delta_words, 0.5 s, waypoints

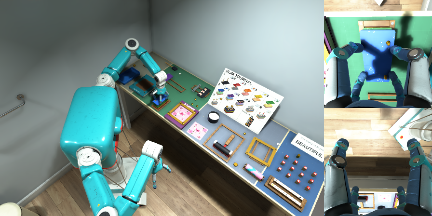R -42 946 374, 1 100 0, -4 1 100, 126, tips 0 -73 123, 72 0 123, 0 72 123, -72 0 123. L -18 1127 1017, -1 100 0, -100 -1 -2, 69, tips 0 39 123, 44 0 123, 0 -43 123, -42 0 123. Base. Camera 1194, 0 77 63, 100 1 0

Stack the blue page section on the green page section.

R right 0 tipaway 0 L right 1 down 22 tipaway 0 close 15t500473490i461500485m500539485r539500484 B500500500
